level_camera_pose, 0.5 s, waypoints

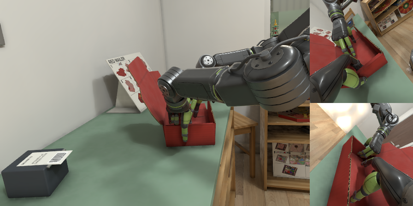R 103 302 916, -28 96 -5, -42 -17 -89, 96, tips 15 -12 123, 24 103 125, 7 106 125, -10 40 66, -22 39 60. L 67 317 780, -2 100 1, -20 1 -98, 9, tips 16 -32 125, 23 -57 124, 6 -55 124, -10 -42 52, -22 -41 52. Base. Camera 1132, -2 25 97, 100 10 0
R526576479472596495458483411096t500500500i500500500m500500500r500500500l500500500 L517579445498600501480501402009t500500500i500500500m500500500r500500500l500500500 B500500500

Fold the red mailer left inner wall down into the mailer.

R525576479473596495458483411096i500503499 L518584444501600501481501402000t500491498r500500505
